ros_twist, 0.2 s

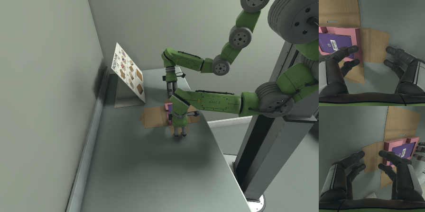R 428 -147 25, -14 49 -86, -22 83 51, 31, tips 19 -23 146, 18 24 147, -18 24 147, -18 -24 147. L 382 109 19, 8 -32 -94, -24 91 -33, 59, tips 18 38 138, 18 -37 139, -18 -38 139, -18 38 139. Base. Camera 346 709 643, 15 -76 -63, -99 -15 -5

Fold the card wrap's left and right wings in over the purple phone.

right_twist: {linear: {x: -0.002, y: 0.016, z: 0.021}, angular: {x: 0.00, y: 0.00, z: 0.00}}
right_gripper: {position: 0.032}
right_thumb: {thumb_x: 0.000, thumb_y: 0.000, thumb_z: 0.000}
right_index: {index_x: 0.000, index_y: 0.000, index_z: 0.000}
right_middle: {middle_x: 0.000, middle_y: 0.000, middle_z: 0.000}
right_ring: {ring_x: 0.000, ring_y: 0.000, ring_z: 0.000}
left_twist: {linear: {x: 0.003, y: -0.015, z: 0.021}, angular: {x: 0.00, y: 0.00, z: 0.00}}
left_gripper: {position: 0.060}
left_thumb: {thumb_x: 0.000, thumb_y: 0.000, thumb_z: 0.000}
left_index: {index_x: 0.000, index_y: 0.000, index_z: 0.000}
left_middle: {middle_x: 0.000, middle_y: 0.000, middle_z: 0.000}
left_ring: {ring_x: 0.000, ring_y: 0.000, ring_z: 0.000}
cmd_vel: {linear: {x: 0.000, y: 0.000}, angular: {z: 0.00}}
